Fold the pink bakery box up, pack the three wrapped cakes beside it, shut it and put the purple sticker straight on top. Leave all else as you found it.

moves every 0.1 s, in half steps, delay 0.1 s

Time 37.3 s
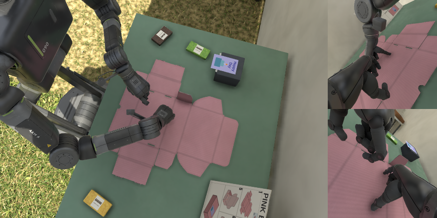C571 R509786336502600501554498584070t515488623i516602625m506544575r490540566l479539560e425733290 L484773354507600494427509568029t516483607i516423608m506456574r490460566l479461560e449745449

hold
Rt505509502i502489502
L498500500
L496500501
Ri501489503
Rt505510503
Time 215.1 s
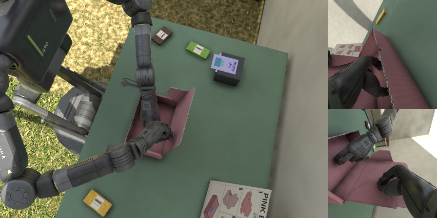C571 R511742306568573498522482596000t515542624i524550625m506550625r490541561l479541555e404713259 L499785334533594488521505598061t513492624i523417625m506417625r490460565l479461559e483722438

R450500491507498505500
R454498476514492512500 Lt502498501i501499500
R464502463519488518500
R473506453523488521500
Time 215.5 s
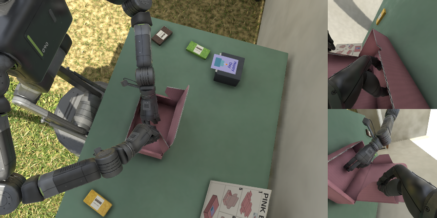C571 R501742303564577505520477595000t515542624i524550625m506550625r490541561l479541555e395710255 L499785334533594489521505598061t513492624i523417625m506417625r490460565l479461559e483722438

R486510458523490521500e502496498 L501516506
R496514468519494520500
R501516476515496518500
R501516476513496518500
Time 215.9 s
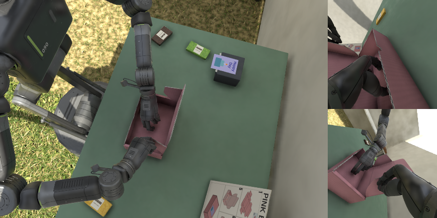C571 R497745295551583521519465592000t515542624i524550625m506550625r490541561l479541555e394709254 L499785334533594489521504598061t513492624i523417625m506417625r490460565l479461559e483722438

R494522471516492524500
R485528464518490528500
R488522473513494520500
hold
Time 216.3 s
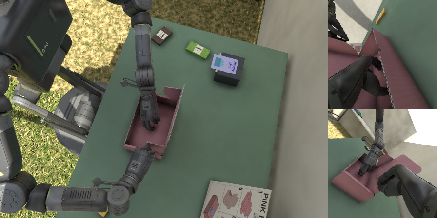C571 R494751288535587534520458588000t515542624i524550625m506550625r490541561l479541555e400710256 L499785334533594489521504598061t513492624i523416625m506417625r490460565l479461559e483722438

R500500502
R500498502498500502500 Li501500500l500500499
Lt502498500
R502500500500500500500
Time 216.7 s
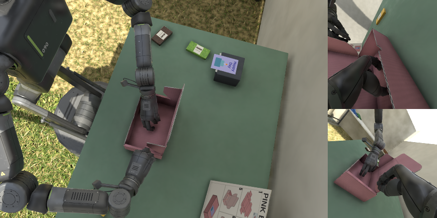C571 R494751288533588534521458588000t515542624i524550625m506550625r490541561l479541555e401711256 L499785334533594489521504598061t513492624i523416625m506417625r490460565l479461559e483722438

R502500502
R500498502i499498500 L501512506
R492496485t500497500i500505501m501505501r500500501l500500501 L501476506t502499500i501499500m500499500
R481494462t500481501i502518502m501517502r500500502l501499502 L501430506t502501500i501497500m500496500r500500501l500500501
